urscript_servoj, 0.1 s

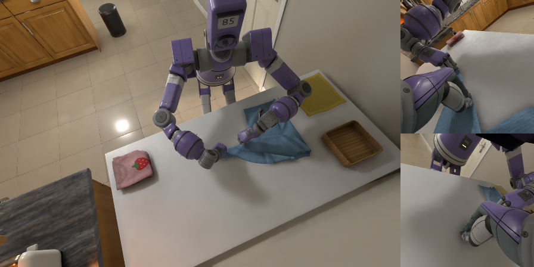R joints 104 31 -80 75 112 -91 -96, 487 -91 814, 0 0 -100, -76 65 1, 0, tips 16 40 123, 17 55 124, 7 45 63, -10 44 56. L joints 76 45 -53 116 76 -70 -23, 436 65 823, 1 0 -100, -18 98 0, 0, tips 15 -41 123, 17 -55 124, 7 -45 63, -10 -43 56. Torso joints 353. Base. Camera 888 -149 1833, -47 -2 -88, 13 99 -9
servoj([1.8078, 0.5339, -1.3952, 1.3128, 1.9543, -1.5805, -1.6823]) # right
rq_move(255) # right
set_thumb([0.016, 0.040, 0.123]) # right
set_index([0.017, 0.055, 0.124]) # right
set_middle([0.007, 0.045, 0.063]) # right
set_ring([-0.010, 0.044, 0.056]) # right
servoj([1.3300, 0.7791, -0.9198, 2.0310, 1.3336, -1.2184, -0.3984]) # left
rq_move(255) # left
set_thumb([0.015, -0.041, 0.123]) # left
set_index([0.017, -0.055, 0.124]) # left
set_middle([0.007, -0.045, 0.063]) # left
set_ring([-0.010, -0.043, 0.056]) # left
set_torso([0.353])
set_base([0.000, 0.000, 0.0000])

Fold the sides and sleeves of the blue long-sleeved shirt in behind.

servoj([1.8051, 0.5327, -1.3974, 1.3089, 1.9509, -1.5785, -1.6860]) # right
set_thumb([0.020, 0.072, 0.105]) # right
set_index([0.023, 0.024, 0.106]) # right
set_ring([-0.010, 0.044, 0.055]) # right
servoj([1.3400, 0.7961, -0.9007, 2.0777, 1.3104, -1.2305, -0.3020]) # left
set_thumb([0.020, -0.073, 0.106]) # left
set_index([0.023, -0.025, 0.107]) # left
set_middle([0.006, -0.045, 0.063]) # left
